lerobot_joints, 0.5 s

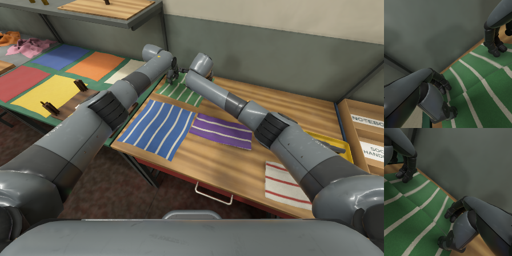R joints 58 16 -51 60 19 -74 70, 739 -57 797, 2 0 -100, 94 -33 2, 44, tips 17 16 123, 26 76 125, 6 76 124, -13 40 67. L joints 69 17 -49 34 56 -47 7, 806 105 797, 3 -1 -100, -94 34 -3, 40, tips 17 -20 123, 26 -77 125, 6 -76 124, -13 -40 66. Torso joints 560. Base. Head 0 55. Camera 120 0 1304, 58 0 -82, 0 -100 0
{"right_j1.pos": 58.1, "right_j2.pos": 15.6, "right_j3.pos": -51.2, "right_j4.pos": 59.9, "right_j5.pos": 18.7, "right_j6.pos": -74.4, "right_j7.pos": 70.3, "right_grip.pos": 45, "right_thumb_x.pos": 16.9, "right_thumb_y.pos": 15.8, "right_thumb_z.pos": 123.4, "right_index_x.pos": 26.2, "right_index_y.pos": 75.9, "right_index_z.pos": 124.7, "right_middle_x.pos": 5.6, "right_middle_y.pos": 76.0, "right_middle_z.pos": 124.3, "right_ring_x.pos": -13.1, "right_ring_y.pos": 40.2, "right_ring_z.pos": 66.6, "left_j1.pos": 68.7, "left_j2.pos": 16.8, "left_j3.pos": -48.7, "left_j4.pos": 33.9, "left_j5.pos": 55.6, "left_j6.pos": -46.7, "left_j7.pos": 6.6, "left_grip.pos": 42, "left_thumb_x.pos": 17.0, "left_thumb_y.pos": -19.9, "left_thumb_z.pos": 123.3, "left_index_x.pos": 26.2, "left_index_y.pos": -76.6, "left_index_z.pos": 124.8, "left_middle_x.pos": 5.6, "left_middle_y.pos": -76.4, "left_middle_z.pos": 124.5, "left_ring_x.pos": -13.1, "left_ring_y.pos": -40.4, "left_ring_z.pos": 66.5, "t1.pos": 560.3, "forward.pos": 0.0, "left.pos": 0.0, "turn_left.pos": 0.0, "pan.pos": -0.1, "tilt.pos": 55.0}

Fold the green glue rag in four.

{"right_j1.pos": 58.6, "right_j2.pos": 15.0, "right_j3.pos": -51.5, "right_j4.pos": 57.5, "right_j5.pos": 18.9, "right_j6.pos": -73.0, "right_j7.pos": 70.0, "right_grip.pos": 36, "right_thumb_x.pos": 16.9, "right_thumb_y.pos": 21.9, "right_thumb_z.pos": 122.9, "right_index_x.pos": 26.1, "right_index_y.pos": 72.6, "right_index_z.pos": 124.6, "right_middle_x.pos": 5.6, "right_middle_y.pos": 73.1, "right_middle_z.pos": 123.8, "right_ring_x.pos": -13.1, "right_ring_y.pos": 40.2, "right_ring_z.pos": 66.8, "left_j1.pos": 73.3, "left_j2.pos": 11.9, "left_j3.pos": -49.9, "left_j4.pos": 21.7, "left_j5.pos": 61.4, "left_j6.pos": -43.6, "left_j7.pos": 0.3, "left_grip.pos": 18, "left_thumb_x.pos": 18.1, "left_thumb_y.pos": -37.1, "left_thumb_z.pos": 120.1, "left_index_x.pos": 25.6, "left_index_y.pos": -67.2, "left_index_z.pos": 123.3, "left_middle_x.pos": 5.6, "left_middle_y.pos": -67.8, "left_middle_z.pos": 122.4, "left_ring_x.pos": -13.1, "left_ring_y.pos": -40.4, "left_ring_z.pos": 64.0, "t1.pos": 559.9, "forward.pos": -0.1, "left.pos": 0.0, "turn_left.pos": 0.0, "pan.pos": 0.0, "tilt.pos": 55.0}
